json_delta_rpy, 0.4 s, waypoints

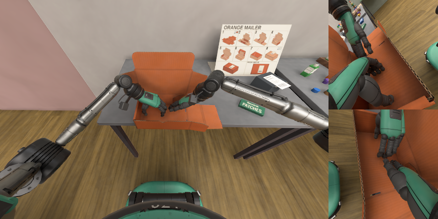R 446 -108 813, -28 -14 -95, 63 72 -29, 30, tips 55 104 74, 27 143 97, 4 154 102, -18 144 100, -39 122 86. L 475 53 797, 1 0 -100, 1 100 0, 68, tips 15 -5 124, 21 -88 125, 4 -87 125, -13 -88 122, -27 -91 109. Base. Head 0 43. Camera 148 0 1255, 61 0 -79, 0 -100 0

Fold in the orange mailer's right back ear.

{"right": {"position": {"x": -6.5, "y": -45.7, "z": 25.1}, "rotation": {"roll": 5.7, "pitch": 2.2, "yaw": 4.6}, "thumb": {"thumb_x": -0.2, "thumb_y": -0.3, "thumb_z": 0.8}, "index": {"index_x": 0.3, "index_y": 0.2, "index_z": -0.2}, "middle": {"middle_x": 0.1, "middle_y": -0.5, "middle_z": 0.5}, "ring": {"ring_x": 0.2, "ring_y": 1.7, "ring_z": -2.5}, "little": {"little_x": -2.2, "little_y": 4.8, "little_z": -7.0}}, "left": {"position": {"x": -0.7, "y": 2.2, "z": -11.3}, "rotation": {"roll": 0.3, "pitch": 0.6, "yaw": -0.1}, "grip": 0.69, "thumb": {"thumb_x": 0.1, "thumb_y": -2.7, "thumb_z": 0.7}, "index": {"index_x": 0.4, "index_y": 1.5, "index_z": 0.5}, "middle": {"middle_x": -0.3, "middle_y": -0.1, "middle_z": 0.2}, "ring": {"ring_x": 0.0, "ring_y": -0.2, "ring_z": 0.0}, "little": {"little_x": 0.0, "little_y": 0.0, "little_z": 0.4}}}
